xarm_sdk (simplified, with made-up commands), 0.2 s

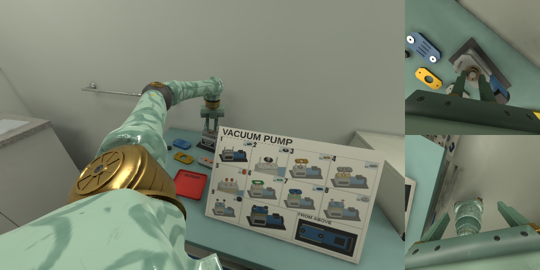R 448 -157 1024, 0 0 -100, 0 -100 0, 110. L 419 678 959, 0 1 -100, 95 -32 0, 28. Base. Head 67 33. Camera 116 82 1355, 33 77 -55, 92 -39 0
right.set_servo_cartesian([448.0, -157.3, 1023.9, 180.0, 0.1, 0.0])
right.set_gripper_position(850)
left.set_servo_cartesian([418.8, 677.6, 959.3, -179.9, -0.6, 71.5])
left.set_gripper_position(220)
base.move(0.0, 0.0, 0.0)
head.move(67.0, 33.2)

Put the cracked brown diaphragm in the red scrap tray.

right.set_servo_cartesian([447.8, -157.3, 1023.9, 180.0, 0.1, 0.0])
left.set_servo_cartesian([418.3, 678.2, 950.7, -179.9, -0.6, 71.6])
